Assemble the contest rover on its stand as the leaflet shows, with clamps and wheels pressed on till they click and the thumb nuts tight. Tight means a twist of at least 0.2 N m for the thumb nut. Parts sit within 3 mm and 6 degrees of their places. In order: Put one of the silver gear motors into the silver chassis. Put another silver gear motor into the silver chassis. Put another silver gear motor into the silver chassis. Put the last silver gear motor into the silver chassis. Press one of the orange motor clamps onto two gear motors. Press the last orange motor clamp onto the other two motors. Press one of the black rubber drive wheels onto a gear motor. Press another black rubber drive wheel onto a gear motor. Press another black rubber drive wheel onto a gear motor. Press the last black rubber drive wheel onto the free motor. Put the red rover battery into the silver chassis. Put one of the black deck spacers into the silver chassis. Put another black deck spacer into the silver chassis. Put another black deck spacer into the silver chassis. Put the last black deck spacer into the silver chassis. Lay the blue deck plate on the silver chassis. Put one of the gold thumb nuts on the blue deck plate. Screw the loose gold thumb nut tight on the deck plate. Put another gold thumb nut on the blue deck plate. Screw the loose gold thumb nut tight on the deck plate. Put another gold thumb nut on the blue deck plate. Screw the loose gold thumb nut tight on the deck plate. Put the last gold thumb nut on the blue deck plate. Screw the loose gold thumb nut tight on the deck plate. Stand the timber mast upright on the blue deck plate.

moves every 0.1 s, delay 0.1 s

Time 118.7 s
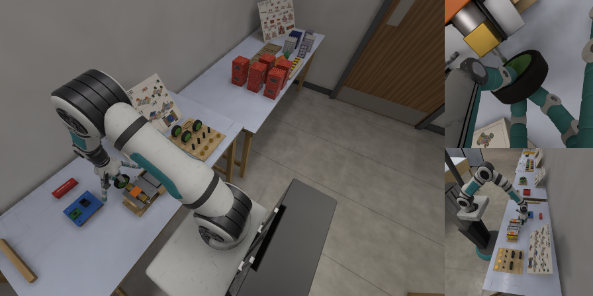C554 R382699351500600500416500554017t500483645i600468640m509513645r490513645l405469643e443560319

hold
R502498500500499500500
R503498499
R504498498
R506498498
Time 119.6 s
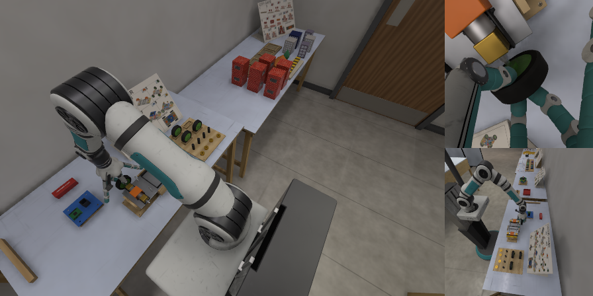C554 R385699349500600500416500554017t500483645i600468640m509513645r490513645l405469643e444558319

R509499495
R508499495
R502499499
R498500503499500499500
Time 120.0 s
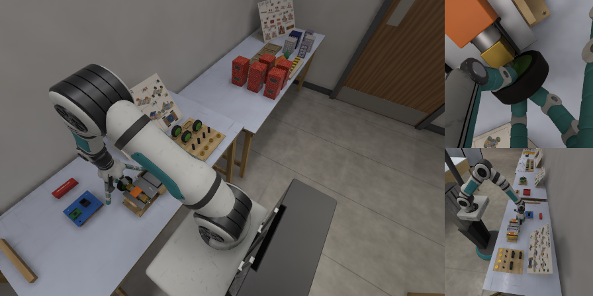C554 R387698347500600500416500554018t500483645i600468640m510514645r490514645l405469643e445557318

R497500504
hold
hold
hold
R501499500t500507496m499494497r501494497l497499498
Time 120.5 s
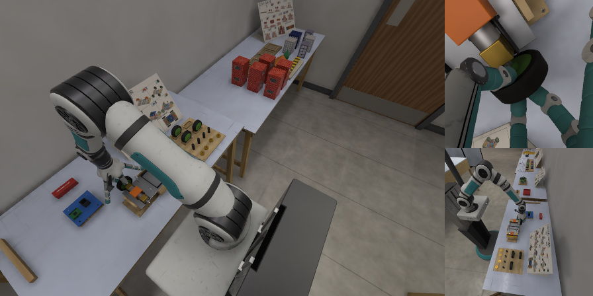C554 R386699348501600500416501554017t500483645i600468640m510513645r490513645l405469643e444558319

Rt500501500m500500501r501500500l499500500
Rt500499500m500501500r500501500
R502499500m501501500r499501500
Rt500500499
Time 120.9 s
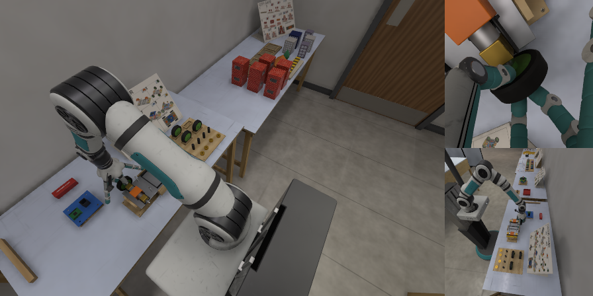C554 R386699348500600500416501554021t500480646i600468640m510515646r490515646l405470643e444558318

Rt500499500i501500499m502501500r498501500
Rt500497500i502499498m503503500r497503500l497499498
hold
Ri505498496r499502500l495498497
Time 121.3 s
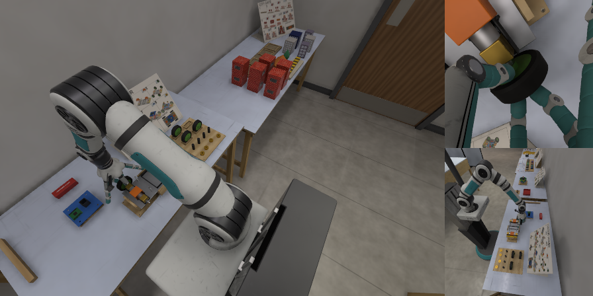C554 R386699348500600500416501554027t500478646i598468642m512517646r487517646l403469642e444558318

R501498500i511496492l491497493
R501494500m501501501r499501501l489496491
R501489500t500499501i508497494l492497493
R502483500i509497492r499501501
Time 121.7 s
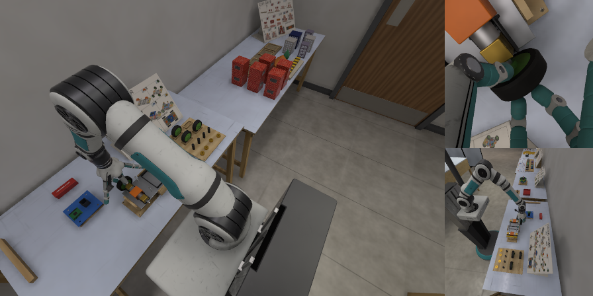C554 R386696348500600500416500554029t500477646i605466636m513518646r486518646l396466637e445557318

R504480502t500497500m502502500r499503500l496499497
R512483513t500495500m503504500r497505500l495498496
R523488526t500496500l496499497
R532491537l496499496
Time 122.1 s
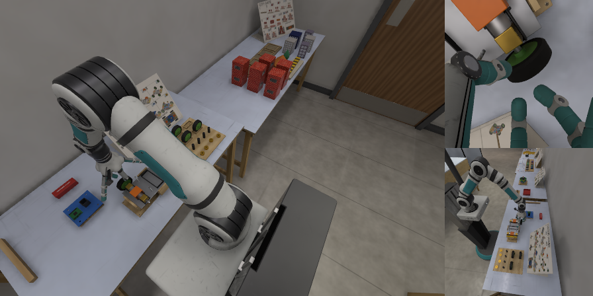C554 R391690354500600500416500554038t500473646i612463630m516521647r484522646l392465634e451553319

R536492542r499501500l496499496
R538494544l496498496
R539497544
R539499545
